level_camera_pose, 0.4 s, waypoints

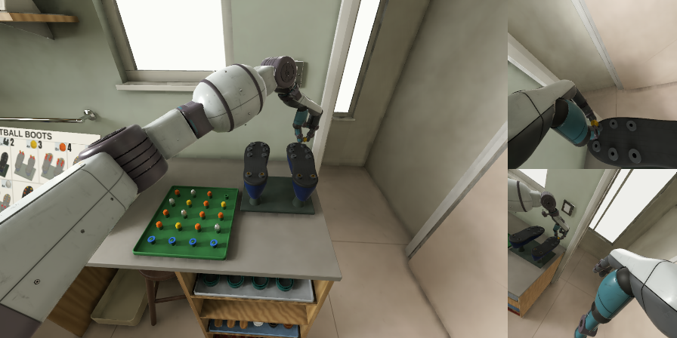R 449 44 202, 0 100 0, 5 0 100, 119, tips 21 -14 152, 30 130 154, 6 130 155. L 183 327 648, 1 100 0, -90 1 -43, 1, tips 22 -42 153, 25 -72 155, 9 -56 79. Base. Head 3 36. Camera 514, 0 59 81, 100 0 0
R612511300500600500505500600119t500500500i500500500m500500500 L546582412501600500410501457001t500500500i500500500m500500500 B500500500 E500500

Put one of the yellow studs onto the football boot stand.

L546582412501600501410501457000t502485495i502515495
